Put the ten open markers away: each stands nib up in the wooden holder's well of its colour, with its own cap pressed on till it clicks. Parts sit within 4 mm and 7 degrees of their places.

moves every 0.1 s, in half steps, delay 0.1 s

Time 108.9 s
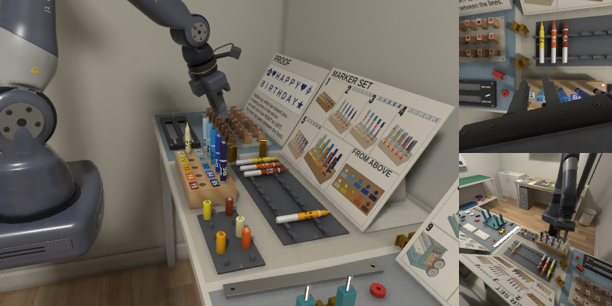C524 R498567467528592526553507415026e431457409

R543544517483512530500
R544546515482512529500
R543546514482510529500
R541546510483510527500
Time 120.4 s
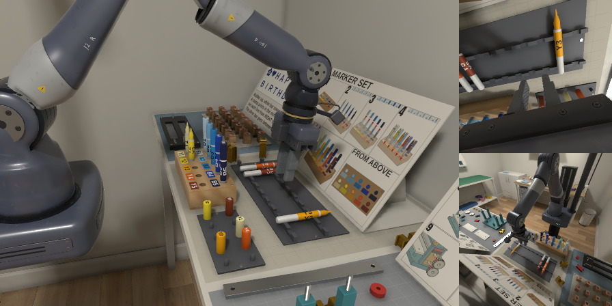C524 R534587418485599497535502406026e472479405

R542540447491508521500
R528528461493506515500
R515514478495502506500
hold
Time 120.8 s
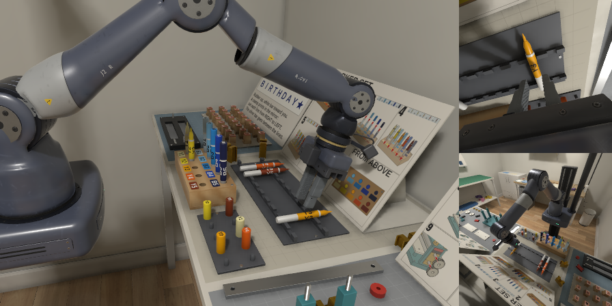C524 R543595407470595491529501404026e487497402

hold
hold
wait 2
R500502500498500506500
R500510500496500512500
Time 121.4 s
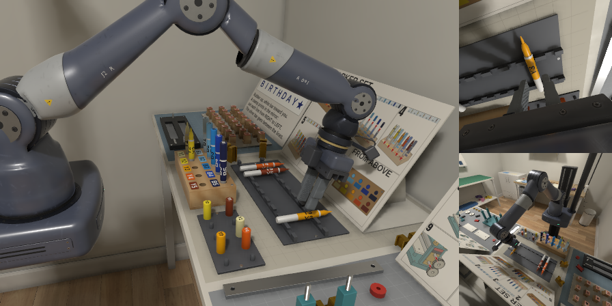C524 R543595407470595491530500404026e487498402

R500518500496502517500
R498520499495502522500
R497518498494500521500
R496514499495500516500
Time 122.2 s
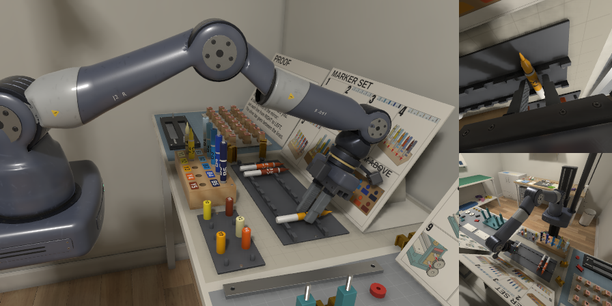C524 R543604407452587486529500404026e495517404

R498498499500500500500
R498498499500500500474
hold
hold
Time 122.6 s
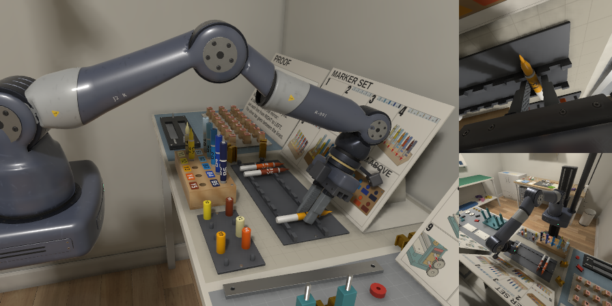C524 R543604407452587486529500404018e496517404

hold
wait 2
R497480500
R493462502501498496500
R483458505502494484500
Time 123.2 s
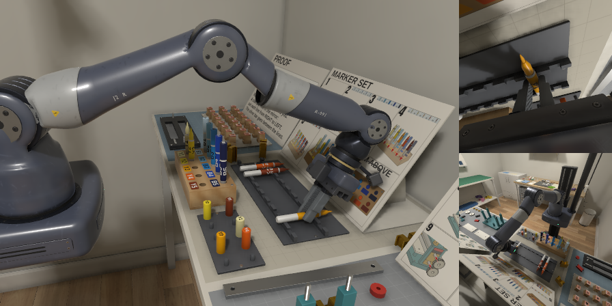C524 R543603407452587486529500404014e495516404

R471462508503492474500
R458466508504490470500
R448470507505488465500
R443470508506488464500
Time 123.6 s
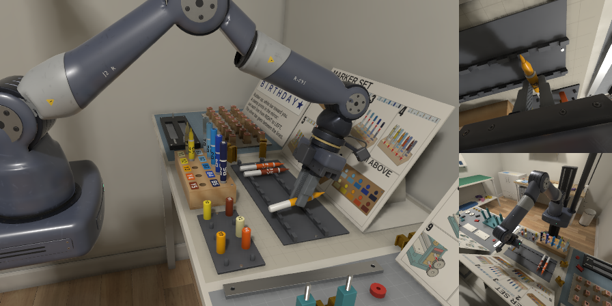C524 R538595409468594485534497406014e485495404

R440470508505488465500
R441470507505488465500
R443472508507488465500
R440472508507488465500
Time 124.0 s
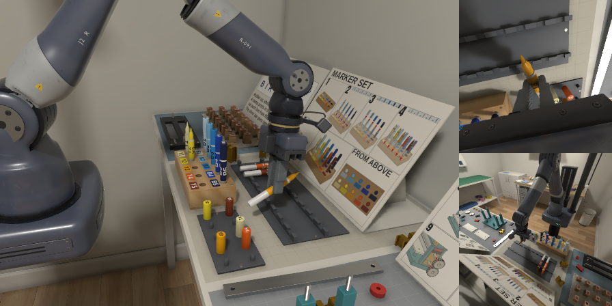C524 R525588410496599487541490409014e466474404

R438472507507488465500
R437472508509488466500
R436474510511488468500
R437478511512488469500
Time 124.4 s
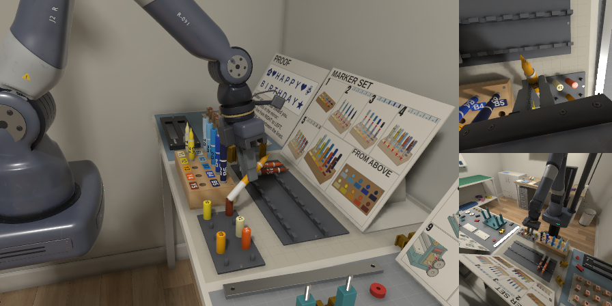C524 R512582412524597495545484412014e446461401

R440480514513486467500
R445482520517484470500
R452484525518482471500
R459488532518482474500
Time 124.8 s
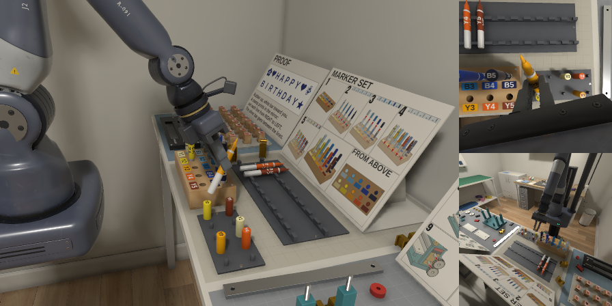C524 R499578415546588508550482416014e428455397

R465492541520480478500
R470492550524478483500
R472494554524478486500
R478496557524476489500
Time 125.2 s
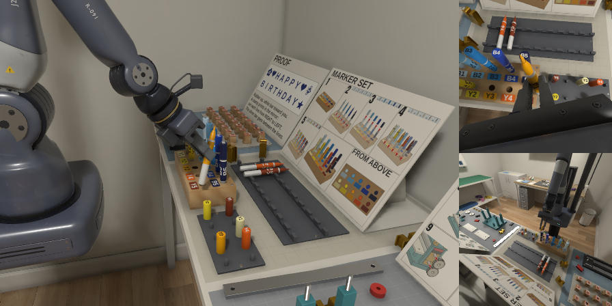C524 R491575423558576529559485421014e423454396

R481496559523476490500
R484498559525476492500
R485502560525474492500
R485506557523474493500
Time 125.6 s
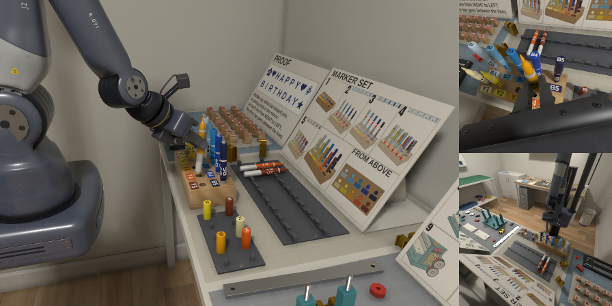C524 R486574436556565551571493430014e431455398

R482506552523476493500
R482506539519482495500
R486506524512486497500
R490504512507492498500
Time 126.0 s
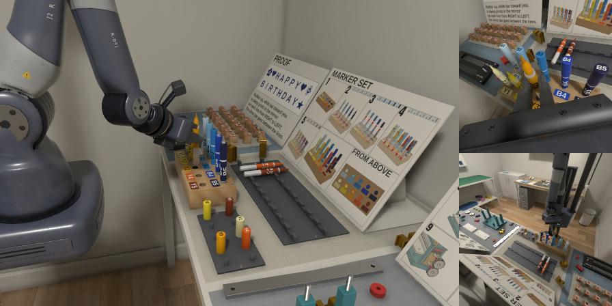C524 R482576447549553570582499443014e446461403

hold
hold
hold
R501508498501500498500
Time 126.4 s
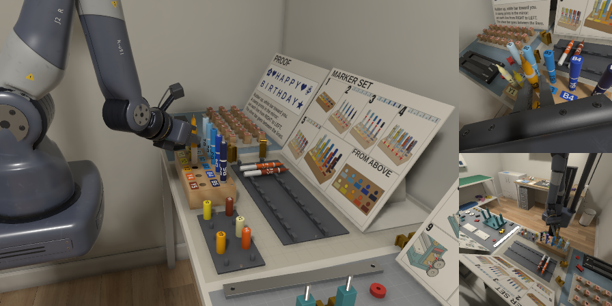C524 R481576449547550573584500446014e449463404

R500518497502500497500
R500522497
R498522499
R500532500
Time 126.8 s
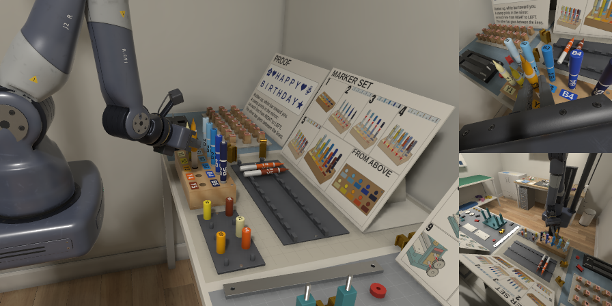C524 R481580449547549573584500446014e456467406

R500540500
R498538499
R498530499
R498514499
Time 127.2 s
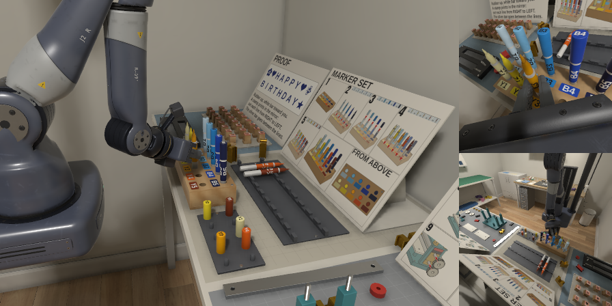C524 R481587449548549573584500446014e467476409

R498504499
hold
hold
R498498499500500500512
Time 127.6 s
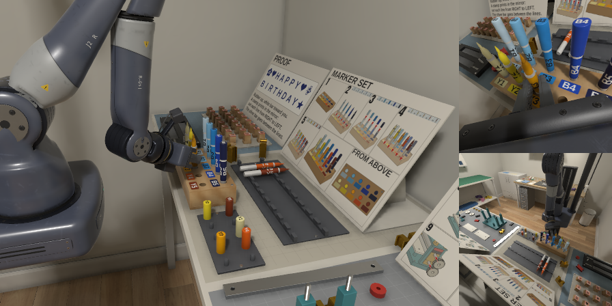C524 R481589449548549573584500446014e470478410

hold
hold
hold
R500498497
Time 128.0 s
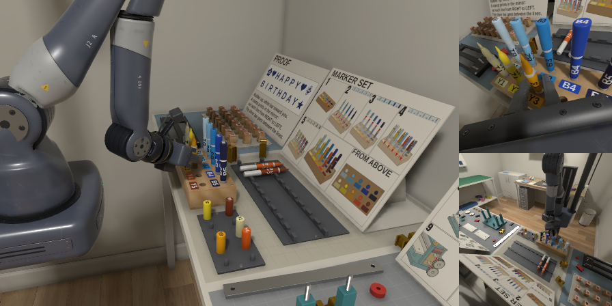C524 R481589449548549573584499446026e470478410

R495488491
R489478481497500500500
R493478474491502505500
R499486469484504510500
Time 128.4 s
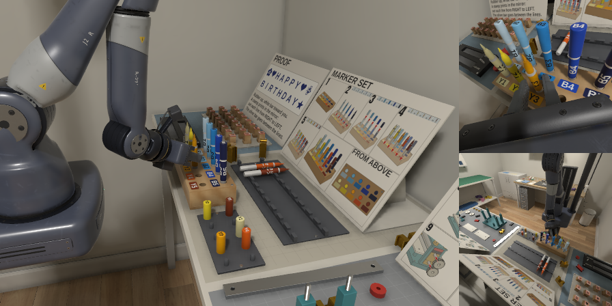C524 R480587447548549573584499446026e467475408

R507488465476508511500
R517484460471514510500
R521474458472518506500
R524464458473522502500
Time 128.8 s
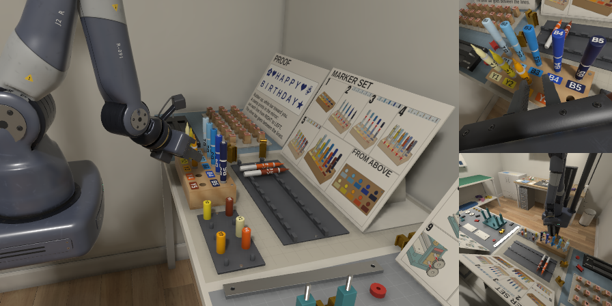C524 R482584439548564561581496441026e449462402

R524452463476526501500
R522446469479528501500
R519450482483526505500
R525454492487524507500
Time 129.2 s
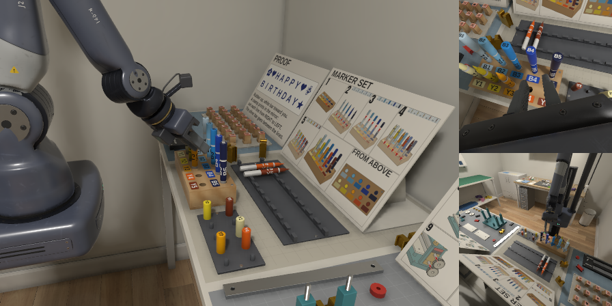C524 R487574432556573539569485429026e423454397

R534458496488524508500
R546464506489522517500
R557472518487522526500
R561488526488520531500
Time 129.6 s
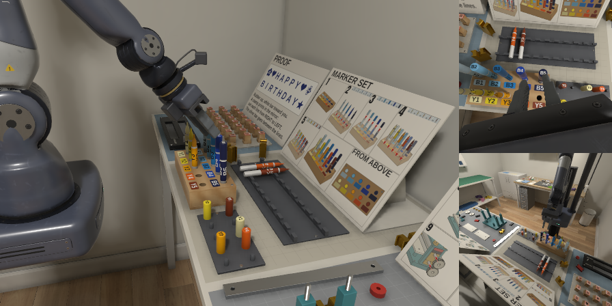C524 R494565432555581522556484419026e414453394

R565500531488518531500
R558516536489516532500
R548530539491514534500
R540542542491514534500
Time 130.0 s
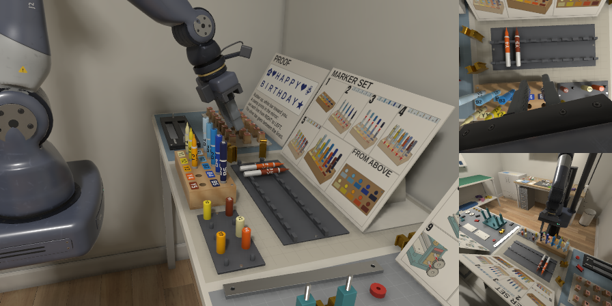C524 R507565439536593508548489413026e430455403

R535550543491514534500
R531556548491512534500
R530558549493512535500
R531558551493512535500
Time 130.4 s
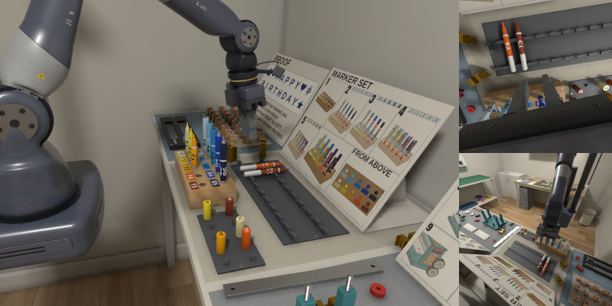C524 R515575449511599498542494409026e451466416

R531558551494512533500
R530558549494512533500
R528552545493512531500
R520540536496510525500
